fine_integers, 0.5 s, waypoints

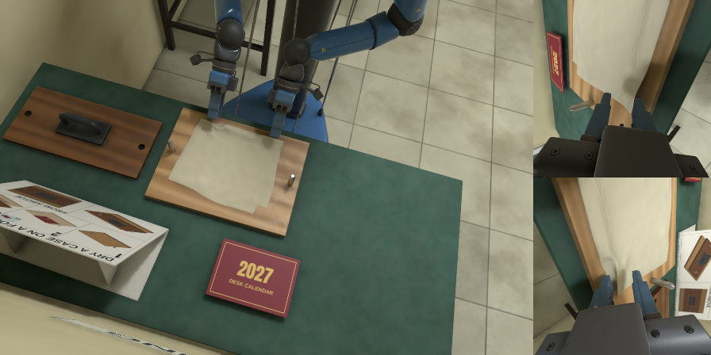R 410 -81 62, 69 12 -72, 71 13 70, 30. L 379 104 61, 69 12 -72, -71 -12 -70, 33. Base. Camera 925 249 1006, -39 -10 -92, -43 90 8
41003,-8075,6221,16270,19426,7879,3003,37938,10360,6135,-18920,15893,-6429,3277,0,0,0

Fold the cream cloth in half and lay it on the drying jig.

38978,-14517,12451,17195,20383,6497,3003,42327,13255,11300,-19366,16270,-6057,5026,2,7,2
